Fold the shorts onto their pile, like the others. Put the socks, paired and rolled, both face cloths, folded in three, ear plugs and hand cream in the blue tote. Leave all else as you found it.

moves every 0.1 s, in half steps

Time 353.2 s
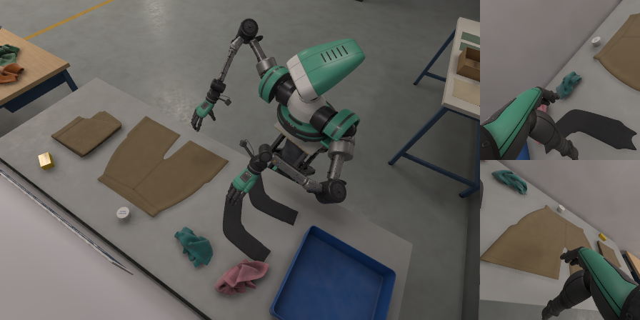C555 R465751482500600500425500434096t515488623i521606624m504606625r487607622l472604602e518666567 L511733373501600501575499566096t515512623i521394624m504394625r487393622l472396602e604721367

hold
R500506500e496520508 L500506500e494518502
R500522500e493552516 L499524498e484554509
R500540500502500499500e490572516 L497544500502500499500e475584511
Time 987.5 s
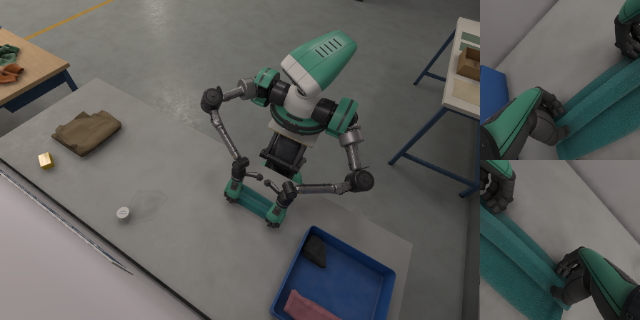C555 R511786392510597522461525411028t515524625i521566625m504567625r487566622l473568609e476700472 L553785365514597520557475578026t515476624i521435625m504434624r488432622l473433609e646734387

R502504506493500504500m500508501 L504504505494500505500t500503500i501489501m500490502r500493500
R502504506493500504500t500499499i501510500m500509500r500505500l500505500 L504504505494500502500t500501500i501488500m500490501r500493500l500495500
R502504506495500504500i500510500m500509500r500505500l500505500 L505506506495500504500t500501500i500488500m500490501r500493499l500495500
R501504504497500503500i500509500r500504500 L504506505497500503500m500491501
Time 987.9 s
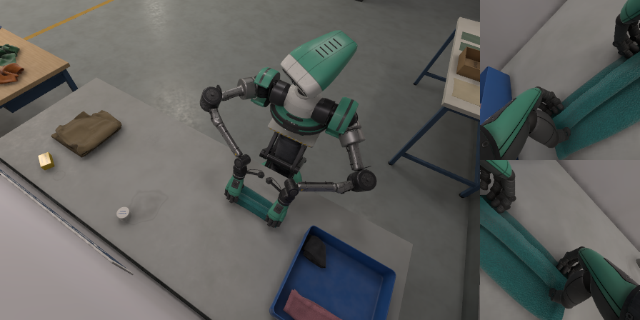C555 R511786393508598517460519410040t515520624i521574625m504575625r487571622l473574609e475700474 L554785366511598515558481579039t515479624i521424625m504425625r488424621l473427609e649734388

R501504504t500498500i500509500m500508501r500505500l500505500 L505506503498500501500t500503500i500491500m499491500r500495500l500495500
R500504506r500503500l500503500 L504506502
Rt500496500i500507500m500506501r500504500l500504500 L504506502t500504500i500493500m499493500r500499501l500496500
R500504503 L504506502i501495501m500495501
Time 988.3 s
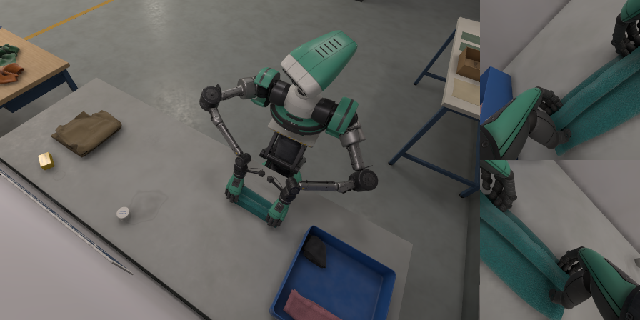C555 R512786394507598516460517410048t515518624i521581625m504581625r487576622l473578610e475700475 L555785367510599514558483579048t515482624i521418625m504418624r488419621l473422609e650734388

R501504504t500496500i500506500m499505500r500504500l500504500 L504506502t500505500i501494501m500494501r500499500l500496500
R501504504 L503506503i501496500m500496501
R501504504t500495500i500506500m500505500r500504500l500504500 L504506505t500505500i500495500m500494501r500497500l500496500
R501504504i500504501m500504501 L504506505m500495501
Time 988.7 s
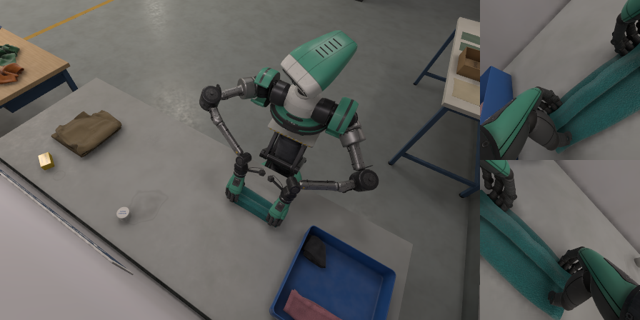C555 R512786395507598516460517410056t515514624i521585625m504585625r487581622l473583610e474700476 L555784368510599514558483580057t514487624i521415625m504415625r488417621l473417609e651734388

R501504504t500495501i500505501m500505501r500504500l500504500 L504506505t501504500i501495500m499494501r500496500l500496500
R501504504t500497500 L504506505i501496500m499496501r500497500
R501504504t500496500i500506500m500505500r500505500l500504499 L505506503t500504500i501494500m500494501r500495500
R501504504 L505504503i501496500r500496500l500499500
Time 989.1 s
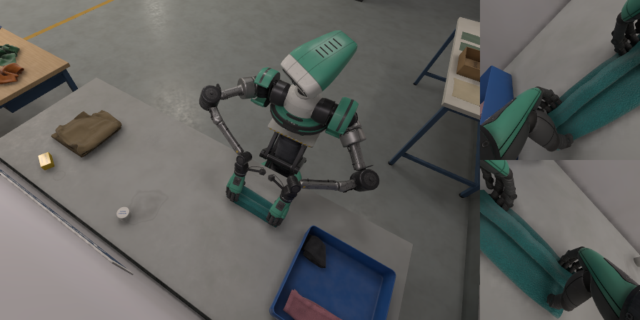C555 R513786396507599516460517410065t515509624i521589626m504589625r487585622l473587609e474700476 L556784369510599513558483580065t515491624i521411625m504411625r487413622l473413609e652734389

R500504506t500495500i501506499m500506500r500505500 L504504505503500497500t500505500i501495500m500495500r500495500l500497499
R501504507504500499500 L504504505m499495500r500496500l500496499
R502502506t500495500i500506499m499505500r500504500l500502500 L504504505505500496500t500505500i500495500m499495500r500497500l500496499
R502502506504500499500i500505499m499504500r500504500l500503500 L504504505t500504500i500495500m499495500r500498500l500496499
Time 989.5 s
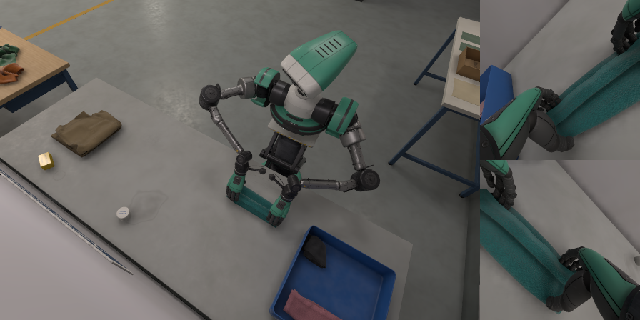C555 R513785398507598517460518410075t515504624i521594625m504594625r487590622l472590609e474700477 L557784370511598514558482579075t515496624i521406625m504406625r487407622l473409608e652734389

R502502506t500496500i500506500m499505500r500504500l500504499 L504504505t500504500i500495500m499495500r500497500l500496499
R501502504503500497500t500496500i500505500r500504500l500504498 L504504505503500497500t500504500i501495499m499495500r500496500l500496499
R500502503 Li501497499m499497500
R498504501504502499500
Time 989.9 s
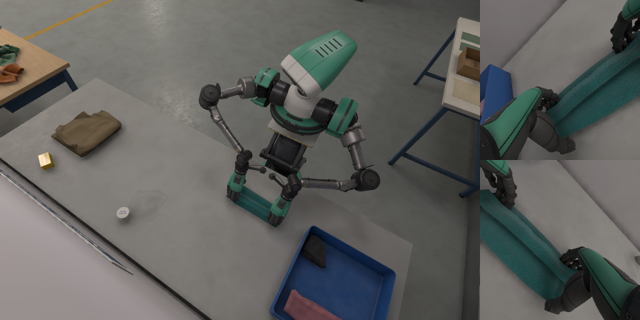C555 R514785399508598518461519410084t515499624i521598625m504598625r487595622l473593608e474699477 L558783371512598515558481579084t515501624i521402625m504402625r487403622l473405607e652734389

Ri501500500m500500501 L502504499i501500500m499500500
Rm500499501 Lm499501501
R500504500i500499500m500498501 Li501501501r500501500
Rt500502500i500496500m500498500r500498500l499502499 L500504500503498497500t500497500i500505501m500503501r500503500l500502501
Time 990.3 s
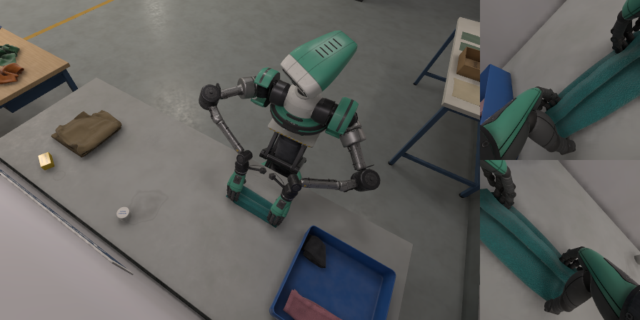C555 R514785399508598518460520411084t515498624i521598625m504598626r487595622l473592608e474699477 L558783371512598515558481579084t515501624i521402625m504402625r487403622l473404606e653734389

R499504498i500495500m500496500 L500504497i500506500m500505500r500504500
R497504497503500497500t500503501i500497501m500499500r500496500l499501500 L498506494504500499500t500495500i500505500r500505500l500501501
R499502496506498498500t501509501i500494501m500498500r500496500l499500500 L496506493504500499500i500505500m500505500r500505500l500503501
R499500496507500496500t500504500m500495500 L495504494505500496500t500495500i500506500m500505500r500505500l500504502
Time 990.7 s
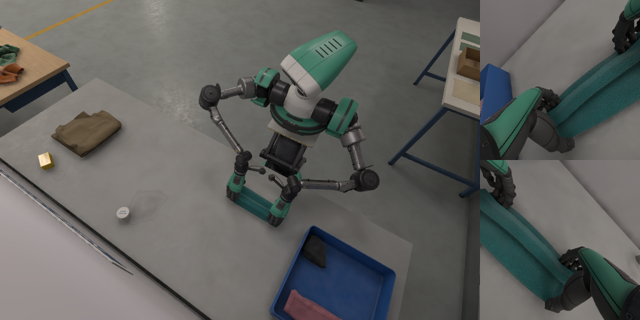C555 R513785398509598520460521411076t515503625i521594626m504595625r487592622l472592608e474699477 L557783370512598517558479579074t515497624i521409625m504408625r488409621l473407608e651734388

R498502494507500496500t500501499i500496500m500495500r500498500 L496504493506500495500m500505500r500504500l500504501
R498502494509500495500t500500499i500496500m500495500r500497500l500499501e505494490 L496504493506500495500t500495500i500506500m500505500r500505500l500504500
R499502496509500495500t500500499i499500500m500499500r500496500l500497501 L497504497506500495500t500496500m500505500r500504500e489494493
R499502496507500496500t500507500i500497500m500498500r500495500l500495501 L499506498m500501500r500506500l499505500
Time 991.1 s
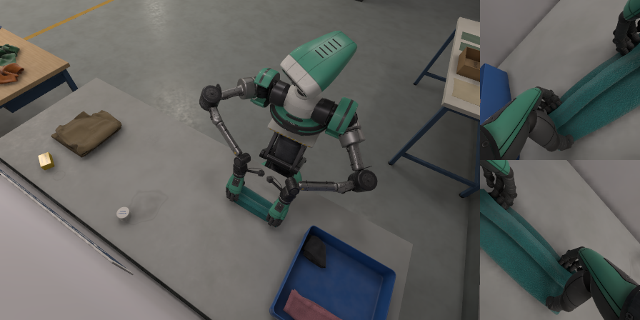C555 R513785397512596525461527412069t515505624i521589626m504589625r487588622l472589609e475699475 L556783369515597520557475578062t515492624i521415625m504414625r488414621l473413609e649733387

R499504498498500501500t500501500i500500499m500499500r500497500l500498500 L502506499500500500500t500491500i500506500m500502500r500506500l499505500
R500508503491500505500t500507500i500497500m500498500r500496500l500499499 L503508500494500505500t500497500i500503500m500504501r500502500l500502500
R501510504484500509500t500501500m500498500r501500500l499504499 L503508503488500510500t500496500i500503500m500501501r500504500l500503500
R500510503479500510500t500504500i500497500m500499500r500497500l499500498 L503510503483500511500t500501500m500502501r500501500l500499500
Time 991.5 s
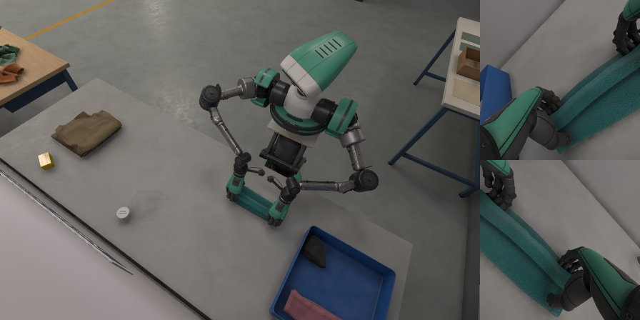C555 R513786397508598519460520411060t515511624i521586625m504586625r488584622l473583611e474699476 L556784368511598515558481579053t515486624i521419625m504418625r488419621l473418609e651733388

R500512503478500511500t500509500i500494500m500497500r500496500l499499498 L504512505483500511500t500498500m500500501r500503500l500503500
R500512503479500510500t499500500i500499500m500500501r500498500l500501499 L503510503483500511500t500492499i500504500m500502500r500504500l500504500
R500510503484502509500t500506499i500496500m500498500r500497500l500498500 L503510503486500512500t501485498i500508500m500504500
R500508503487502506500t501511499i500492500m500496500r500496500l500496500 L503510503489500509500t501483497i500510499m500505499r500504500l500503500
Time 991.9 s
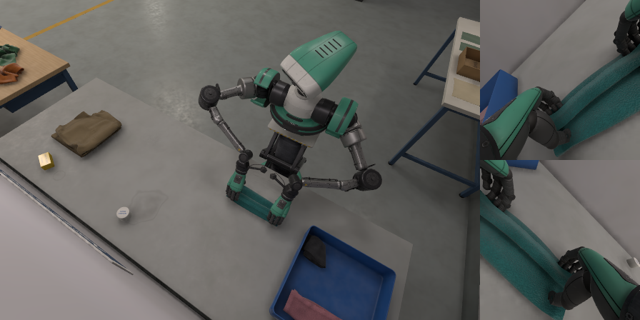C555 R513787397501600504459504409053t515515624i521583625m504584625r488581622l473584609e473701478 L556785368502600503559497581042t515479624i521422625m504421625r488423622l472422609e656735390

R500506503491500505500t501514498i499491499m500495499 L503508503492500506500i500509499m500505499r500504500l500504500
R501504504494500502500t501513498i499491499m500494500r500496500l500497500 L503504503495500504500t500495500m500504500r500505500l500505500
R501504504496500501500t500507499i500493500m500495500r500495500l500496500 L504502505497500503500t500502501i500503500r500505500l500505500
R500502506497500503500t500502500i500496500l500496500 L504502505497500503500t499504502r500504500
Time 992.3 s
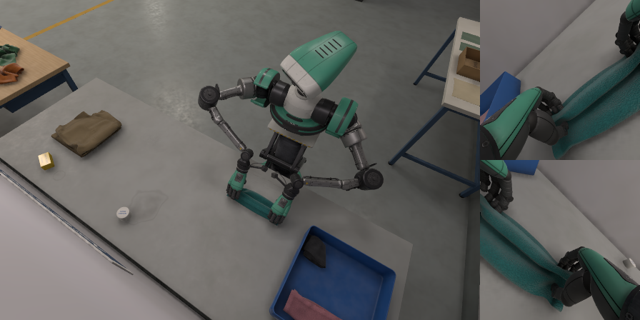C555 R513787397499600498459498409031t516529622i521574625m504577625r488576622l473578609e472703480 L556786369498600498559503581026t516469622i521430624m504426624r488428622l472427609e658735391

R501500507497500503500t499496501i500499500r500498500l500498500 L505502506497498503500t499505501i500500501r500501500l500501500
R501500507496500501500t499492502i500501501r500501500l500501500 L507500505497498503500t499506501i500499501m500501501r500499500l500498500
R502502506494500502500t499489502i500502501m500500501r500502500l500502500 L507500505494500502500t499507501i500499501r500497500l500497500
R502500506491502505500t499492501i500499500m500498501r500501500l500501500e500498500 L504500505491500505500t500504501i500501500m500502501r500499500l500499500
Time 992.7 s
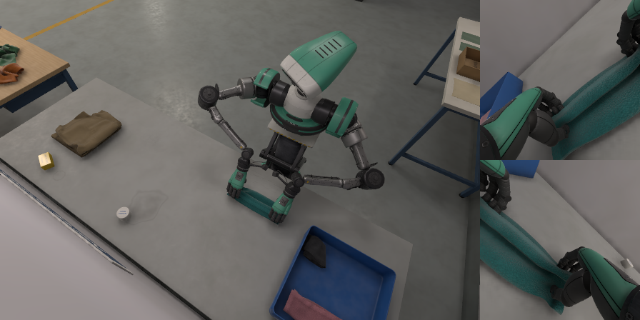C555 R513787398498600494460494409035t515524624i521574626m504576625r488575622l473577609e472703481 L557786370496600494559507581032t515475624i521428626m504427625r488428622l473427609e660736392

R504500507491502505500t500494501i500499500r500499500l500499500 L504500505491500508500t500499500m499500500r500504500l500504500
R504502507490500506500t500498501i500497500m500497500r500497500l500498500 L505500506489500509500t501493499i500505499m500501499r500505500l500505500
R501502507488500505500t500503500m499500500r500494500l500494500 L506500508488500507500t501487497i500507498m500502499
R501502507488500505500t501508499i500495499m500498499r500494500l500494500 L505498506488500507500t501485496i500508498m500503499r500502500
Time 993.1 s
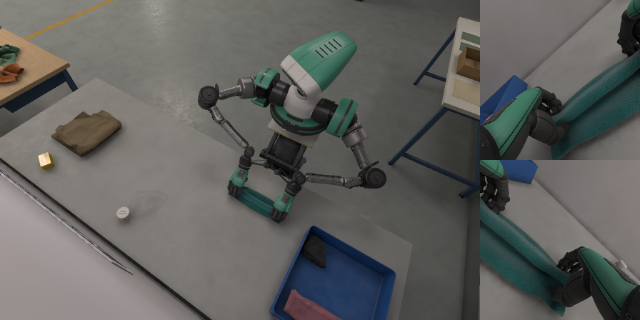C555 R514787399494599487460485410034t515523624i521572626m504573625r488572622l473574609e471704482 L558785371490599486558517580024t516470623i521433625m504428625r488432622l473431609e663736394

R501502504491500505500t501514497i500492498m500496499r500495500l500495500 L503498503491500508500t501488497i500507499m500504500r500502500l500502500
R503502503493500504500t501514497i500492498 L501500502494500505500r500502500
Rt500508498m500497499r500498500l500498500 L501500502497500503500i499505499m500503499r500503500l500503500
Rt500501500i500498500m500498500r500497500l500497500 Lt499500501i500502500m500502500r500503500l500503500
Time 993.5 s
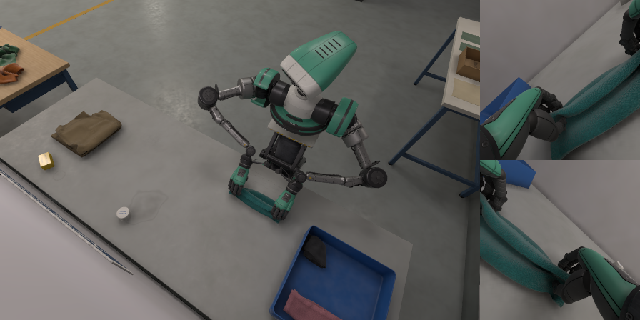C555 R514787400492598482460480411017t516536622i521566624m504569624r488567622l473569609e471706483 L558785371487597482557523579008t517459620i521439624m504433624r488435622l473433609e665737395

Rt500497501i500499500 Lt499503502i500500501r500503500l500503500
Rt500496502i500500501r500498500l500498500 Lt499505502i500499501m500500501
Rt499495502r500498500l500498500 Lt499505502r500503500l500502500
Lm500501500l500502500
Rr500498500l500498500 Lt500503501i500499500l500502500
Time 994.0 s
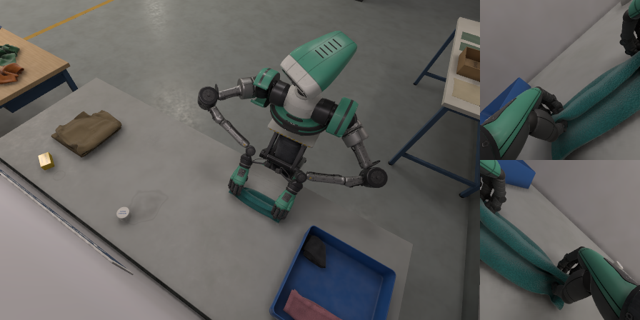C555 R514787400492598481460480411021t516532624i521567625m504568625r488563622l473565609e471706483 L558785371486597481557523579013t515464623i521438625m504434625r488439622l473437609e665737395

Lr500501500
L500500500498500501500
R498500501496500501500t500496501i500501500m500501501r500503500l500503500 L500498503495500504500t500504501i500498501m500499501r500497500l500497500
R500500503493500504500t500493501i500503500m500502501r500507500l500507500 L503498503491500505500t500508501i500495501m500498501r500493500l500493500
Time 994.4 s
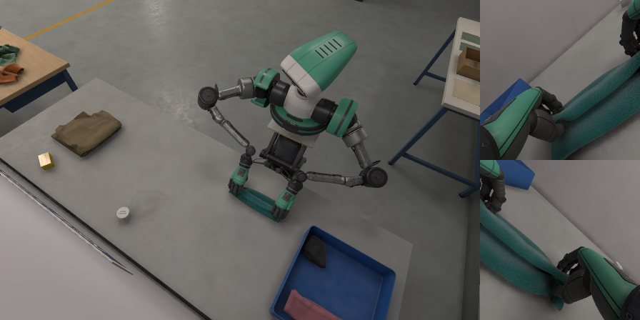C555 R514786400491597479460478411023t516530624i521567625m504569625r488564622l473566609e471706483 L558785371485597479557526578017t516467624i521436625m504434625r488438622l473436609e666737395

R501500504490500506500t499492500i500504500m500503500r500509500l500509500 L503498503490500506500t499509501i500495501r500492500l500492500
R501500504487500506500t499492500r500506500 L503498503489500509500t499507501i500496500m500498500
R501500504488500505500t499492500i500502500r500503500 L503498503489500509500t499506500r500497500l500497500
R501500504488500505500t500493501 L503498503488500507500t500505500
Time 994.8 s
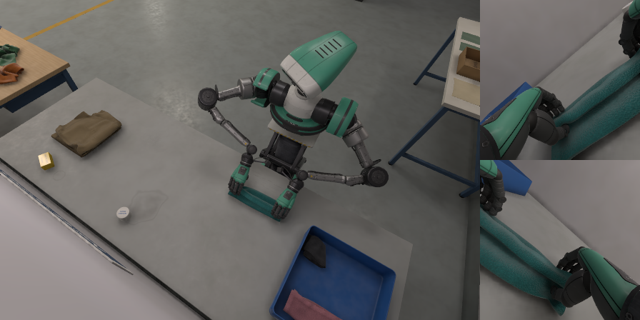C555 R514786400487595471461469413032t515524624i521571625m504571625r488572622l473574609e470708484 L558784371479593471555536576028t515474624i521432625m504432625r488431622l473429609e668738397

R502500506487500506500t500493501 L504498505486500509500t500505500e508500506
R501500507487500506500 L502498506488500510500
R501500507490500506500t500494501 L502498506489500509500
R502500506490500506500t500495501 L505500506490500506500
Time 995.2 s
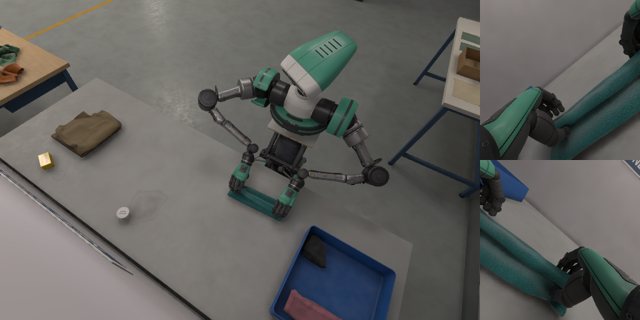C555 R514785401483591463463459416035t515522624i521571625m504571625r488572622l473574609e470710485 L559784372473589463552546572030t515477624i521432625m504431625r488431622l473429609e670738398

R502500506490500503500 L504498505490500506500
R502502506494500502500 L503500503494500505500t500501500
hold
Rt500497500 L500500500
Lt500501501
Lt500500501
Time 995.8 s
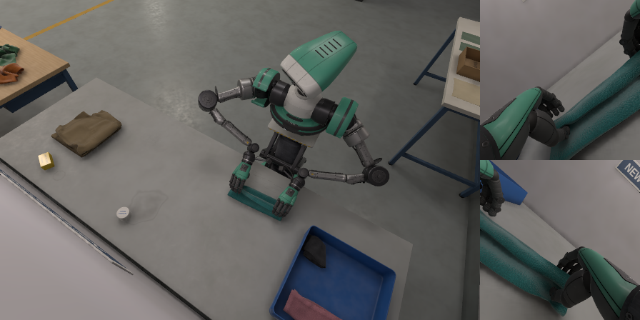C555 R515784401482590459464456418035t515521624i521571625m504571625r488572622l473574609e470712485 L559783373471587460551550570030t515476624i521432625m504431625r488431622l473429609e671739400

R500502500502500499500t500501500i500499500r500497500l500497500 L500498500t500502501i500498500m500498500r500498500l500499500
R500498500509500495500t500506499i500497499m500499500r500494500l500494500 L500496500503500497500t500502500
R500496503519500492500t501511498i499494499m500498500e500474497 L499494498508500494500t500503500i500497500m500497500r500498500l500497500
R500492503525500489500t501516496i499492498m500496499 L499492498511500491500t500503500
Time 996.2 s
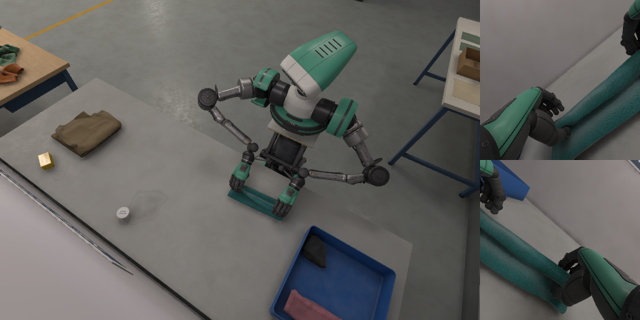C555 R515784402486594468462465414024t516529623i521567624m504570625r488566622l473568609e470709485 L559783373473589463552546572034t515478625i521429625m504429625r488429622l473427609e670738399

R503490503527500488500t501513497i500493499m500496499r500498500l500498500 L500490500514500491500t500504500i500498500m500498500r500498500l500497500
R503490503527500488500t499492502i500504501m500500501r500503500l500503500 L500488500514500491500t500502500r500498500
R504492507527500488500t499486504i500507502m500502501r500505500l500505500 L501486502511500491500t500502500i500497500m500497500r500496500l500497500
R505492509525500489500t499488503 L503486503509500492500i500497500m500497500l500497500
